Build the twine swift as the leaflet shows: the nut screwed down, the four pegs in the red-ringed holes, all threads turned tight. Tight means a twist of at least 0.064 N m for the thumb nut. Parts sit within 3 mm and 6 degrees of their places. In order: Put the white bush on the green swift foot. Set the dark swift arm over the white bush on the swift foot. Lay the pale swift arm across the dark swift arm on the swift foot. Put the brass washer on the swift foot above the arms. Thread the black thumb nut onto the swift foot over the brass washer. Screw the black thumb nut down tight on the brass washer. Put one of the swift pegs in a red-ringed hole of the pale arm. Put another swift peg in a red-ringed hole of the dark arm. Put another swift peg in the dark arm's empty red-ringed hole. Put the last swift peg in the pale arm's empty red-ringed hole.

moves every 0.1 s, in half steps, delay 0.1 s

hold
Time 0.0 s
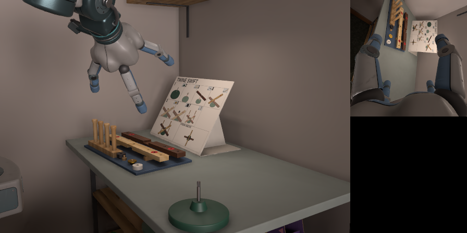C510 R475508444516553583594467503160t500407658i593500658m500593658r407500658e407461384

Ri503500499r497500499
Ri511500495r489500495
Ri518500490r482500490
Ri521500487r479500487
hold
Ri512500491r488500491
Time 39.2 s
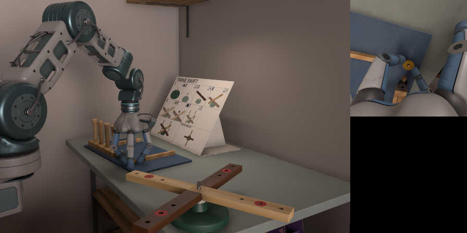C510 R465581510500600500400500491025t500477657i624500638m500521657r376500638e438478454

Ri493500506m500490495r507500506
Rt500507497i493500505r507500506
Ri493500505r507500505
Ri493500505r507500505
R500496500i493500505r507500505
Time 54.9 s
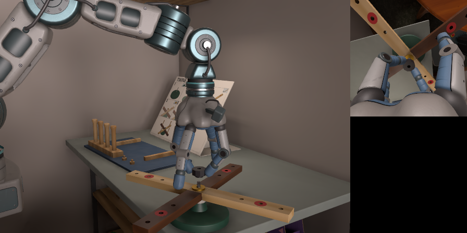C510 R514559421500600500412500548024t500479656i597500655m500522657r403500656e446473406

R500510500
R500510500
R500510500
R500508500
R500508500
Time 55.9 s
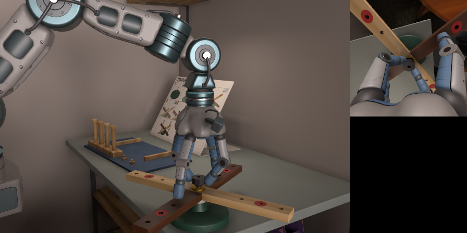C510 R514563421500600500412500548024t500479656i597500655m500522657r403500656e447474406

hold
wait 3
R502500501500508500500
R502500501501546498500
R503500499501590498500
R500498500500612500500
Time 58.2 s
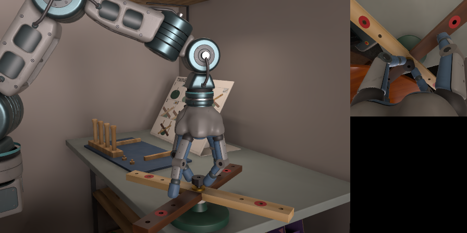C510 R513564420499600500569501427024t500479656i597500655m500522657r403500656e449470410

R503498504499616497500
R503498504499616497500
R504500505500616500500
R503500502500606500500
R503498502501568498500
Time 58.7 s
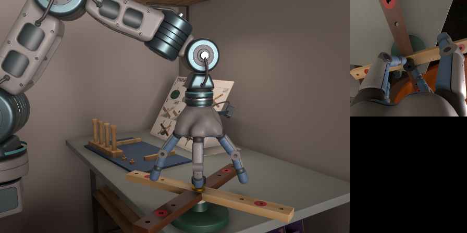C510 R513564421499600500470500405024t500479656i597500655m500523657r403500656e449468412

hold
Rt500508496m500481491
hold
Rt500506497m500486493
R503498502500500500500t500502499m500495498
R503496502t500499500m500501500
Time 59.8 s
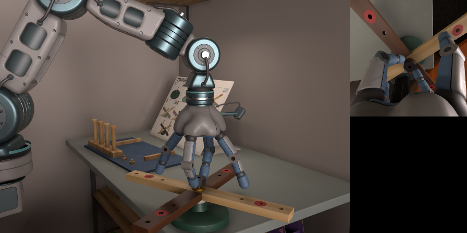C510 R514563421500600500458500409039t500472657i603500653m500530657r397500653e449468412

R499500497500404500500i514500490r486500490
R499500502500390500500t500499500i511500491r490500492
R500500500500386500500i509500493r493500494
R499500497500386500500r496500496
R500500500500386500500e498508492
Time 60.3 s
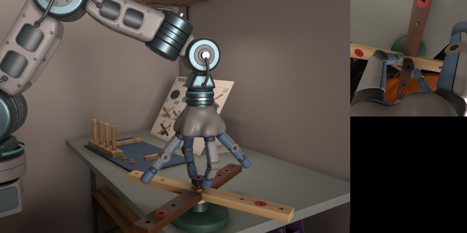C510 R514563421500600500556500417044t500469657i623500639m500532657r377500640e448470410

R500500500500386500500i501500499
R500500500500386500500r499500499
R499500502500388500500
R500500500500388500500
R501500498500386500500
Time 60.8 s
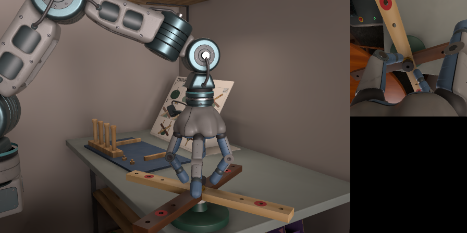C510 R513563421500600500600500508044t500469657i624500638m500532657r376500638e448471408

R500500500500386500500e499510493
R501500503500386500500
R498500499500388500500
R500500500500388500500
R500500500498386499500
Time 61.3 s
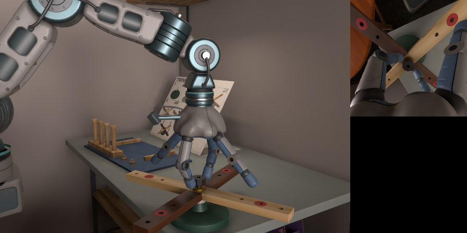C510 R514564421500600500551500586044t500469657i624500638m500532657r376500638e448472407

R500498500498386499500
R499500502500386500500e496506495
R500500500500388500500
R500500500500388500500t500505500m500495500
R500500500500386500500t500511500m500489500
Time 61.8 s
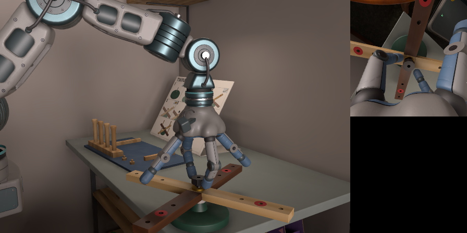C510 R514563421500600500442500581042t500470657i624500638m500531657r376500638e447473407

R500500500500394500500t500511500m500489500
R500498500500434500500t500501499m500498499
R499500502500476500500t500505497i498500502m500491496r502500501
Rt500511494i495500505m500482490r505500504
Rt500514493i493500506m500478488r507500506
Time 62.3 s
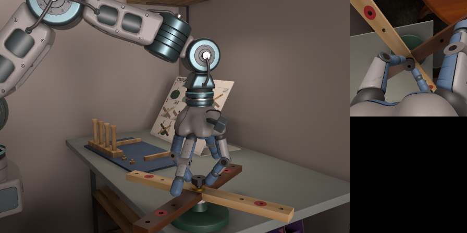C510 R513564421500600500409500542025t500478656i622500640m500522656r378500640e447473406

R500498500500508500500i493500506m500479489r507500505
R500498500500544500500t500513494i493500505r507500505e501504498
R500498500500584500500i493500505r507500505
R500498500500604500500i493500505r507500505
R500498500500608500500i493500505r507500505
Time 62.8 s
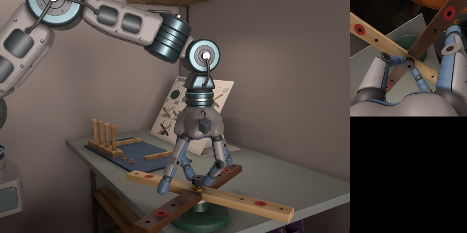C510 R514564421500600500442500581024t500479656i612500648m500522656r389500648e447473407

R499498502500608500500i493500505r507500504
R499498502500608500500i495500503r507500504e499498502
R499498502500606500500i499500501r508500504
R499498502500606500500
R499498502500608500500r506500503
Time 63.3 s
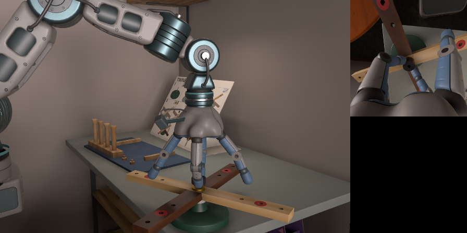C510 R514564420501600500527500596024t500478656i606500652m500521656r398500653e447472407

R499498502500608500500i502500499e502500501
R501498503500606500500i503500498
R501498503502606501500
R500498504502606501500
R500498504500606500500
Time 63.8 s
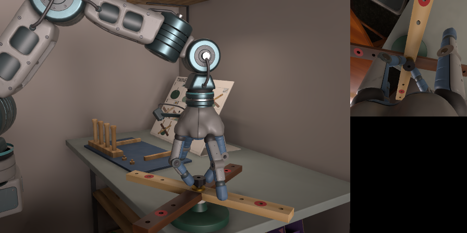C510 R513564420499600500596501529024t500478656i609500650m500521656r403500656e448472408

R500498504500608500500
R502498505501608498500e499498502
R503498504501606498500
R503498504500606500500
R503498504500606500500
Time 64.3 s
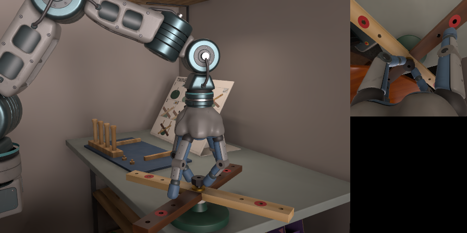C510 R513564420499600500569501428024t500479656i609500650m500521656r403500656e449470409

R503498504498606499500
R503498504499608497500e499498502
R503498502501608498500
R503498502501606498500
R503498502500600500500
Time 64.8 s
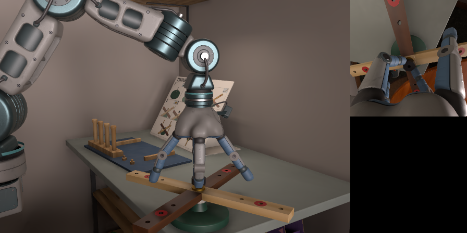C510 R513564421500600500487500401024t500479656i609500650m500522656r403500656e448469410

R503498502500564500500
hold
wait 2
Rt500506497m500489495
R504496500t500499500m500499500
Rt500498500m500502500
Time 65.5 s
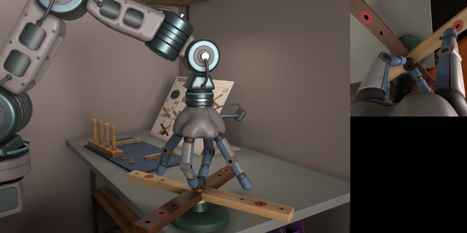C510 R513564421499600500451500413026t500479656i609500650m500523657r403500656e449468411

R503496499501496498500t500496500m500504500
R500500500500484500500t500493500i504500497m500506499r492500496
R500502500500466500500t500493501i507500495m500506500r483500490
R500502500500432500500t500495501i510500492r482500489
R500500500500402500500t500497501i509500492r483500488
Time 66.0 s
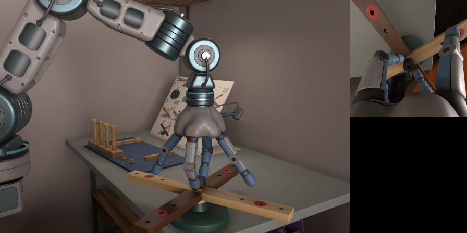C510 R514564421500600500476500403041t500470657i615500646m500531657r389500648e449469411

R500500500500388500500i508500493r488500491e497508489
R500500500500386500500
R498500499500386500500i503500497r496500496
R500500500500388500500i502500498r498500498
R500500500500388500500
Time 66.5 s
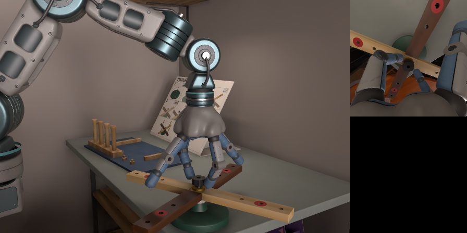C510 R514564421500600500565500424043t500469657i623500639m500531657r377500639e448470409

R501500498500386500500
R500500500500386500500e497508494
R499500502500386500500
R498500499500388500500
R500500500500388500500
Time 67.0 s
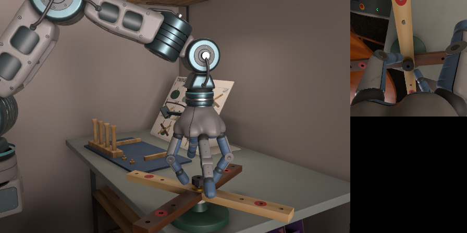C510 R514564421500600500598500519043t500469657i624500638m500531657r376500638e448471408

R500500500500386500500
R500500500500386500500
R500500500500386500500e498508495
R500500500500388500500
R500500500498388499500
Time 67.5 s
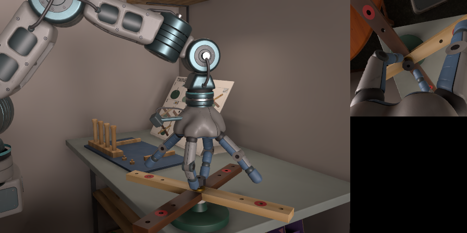C510 R514564421500600500531500595043t500469657i624500638m500531657r376500638e448472407

R501500503498386499500
R499500502500386500500
R500500500500386500500t500505500m500495500e497508494
R500500500500388500500t500511500m500489500
R500500500500396500500t500511500
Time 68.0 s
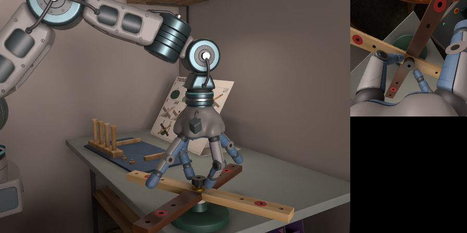C510 R514564421500600500433500574038t500472657i624500638m500529657r376500638e447473407

R500500500500434500500t500501499m500498499
R500500500500476500500t500505497i497500503m500492496r503500503
R498500499500496500500t500510494i493500506m500483491r505500505
Rt500514493m500478489r507500506
Ri493500505r507500505
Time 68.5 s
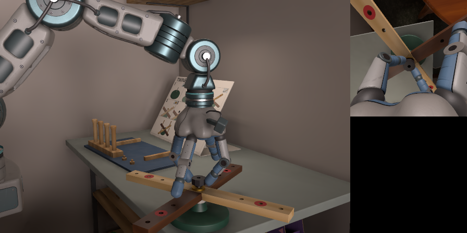C510 R514564421500600500409500542024t500479656i619500643m500522656r380500642e447474406

R500498500i493500505r507500505
Ri493500505r507500505
Ri493500505r507500505
R500496500i493500505r507500505
Ri493500504r507500504
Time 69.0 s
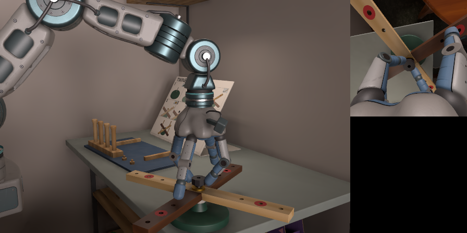C510 R514564421500600500409500542024t500479656i610500649m500522656r390500649e447474406

Ri493500504r507500504
Ri494500503r506500504
Ri494500503r506500503
R500496500500524500500
R500496500500566500500i496500502r501500500
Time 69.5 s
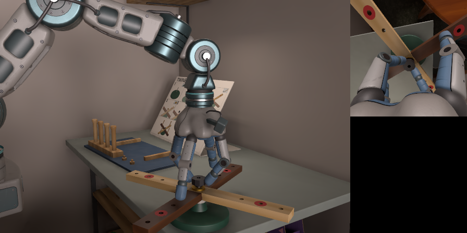C510 R514564421500600500412500548024t500479656i600500655m500522656r400500655e447474406

R500496500498596499500r502500501
R500496500498606499500e499502502
R500496500500608500500
R500496500501608498500
R499498502500608500500
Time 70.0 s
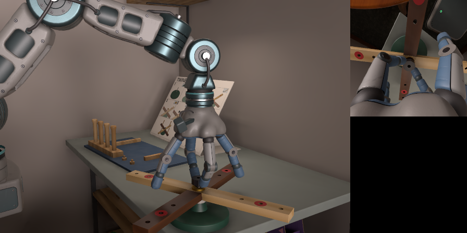C510 R514564420500600500478500598024t500479656i598500656m500522656r402500656e447474407

R499496502500608500500
R499496502500606500500
R499496502500606500500
R499496502500606500500e500500500
R498496503500608500500
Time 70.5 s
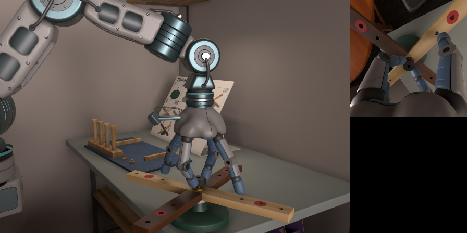C510 R514564420500600499570500571024t500478656i598500656m500521656r402500656e448472408

R500496504500608500500
R500498504500606500500
R500496504501606498500
R500496504501606498500
R502496505500606500500
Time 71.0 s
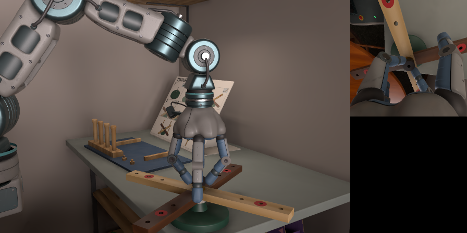C510 R513564420500600499595500470024t500478656i598500656m500521656r402500656e448470409

R503496504500606500500e502500501
R503498504501608498500
R503496504501608498500
R504496505500606500500
R504498505500606500500
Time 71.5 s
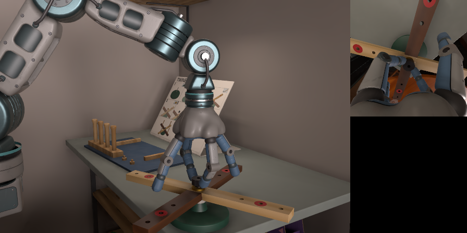C510 R513564420499600500536500407024t500478656i598500656m500521656r402500656e448470409

R503496502501608498500
R503496502499608497500e497498501
R503498502499582497500
R503496502501540498500
hold
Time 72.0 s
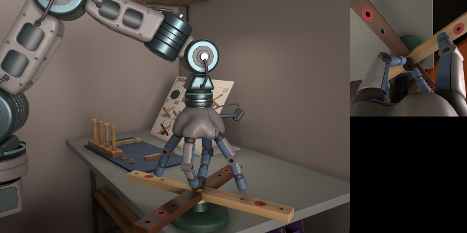C510 R513564421500600500451500413024t500479656i598500656m500522656r402500656e448469411

hold
hold
R504496500t500506497m500489495
R504494500t500499500m500499500
Rt500498500m500502500
R504496500500496500500t500496500m500504500
